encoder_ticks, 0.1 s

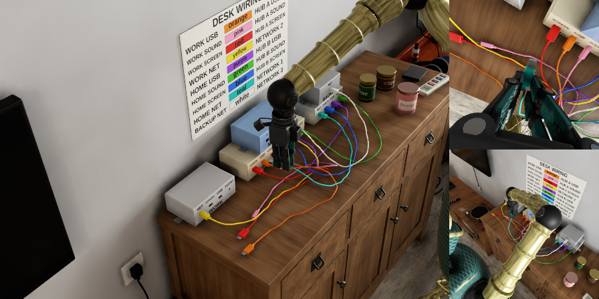R joints 131 5 60 100 -48 -64 63, 624 183 138, -2 1 -100, 18 -98 -1, 14. Torso joints 560. Camera -136 1241 1211, 54 -57 -62, -76 -65 -6
3537,2106,2731,3181,1501,1316,2761,14,560

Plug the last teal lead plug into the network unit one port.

3548,2156,2704,3192,1496,1305,2781,0,559
